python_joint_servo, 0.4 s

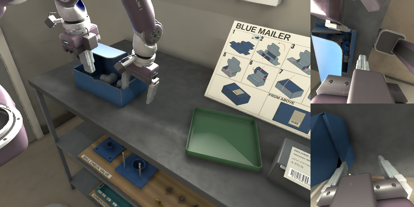R joints 2 42 18 90 19 32 -22, 483 -168 84, -1 17 -99, 6 -98 -17, 94. L joints -40 38 -8 115 -11 31 -36, 387 -59 177, 13 2 -99, -99 -8 -13, 0. Torso joints 791. Base. Camera 27 -558 505, 65 45 -62, 59 -80 4
right.servo_j([0.039, 0.728, 0.320, 1.573, 0.325, 0.560, -0.379])
right.gripper.move(0.094)
left.servo_j([-0.699, 0.656, -0.137, 2.009, -0.188, 0.536, -0.632])
left.gripper.move(0.000)
torso.move(0.791)
base.move(0.000, 0.000, 0.000)

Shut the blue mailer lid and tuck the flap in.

right.servo_j([0.020, 0.741, 0.325, 1.578, 0.268, 0.530, -0.319])
left.servo_j([-0.710, 0.573, -0.170, 2.005, -0.169, 0.653, -0.644])
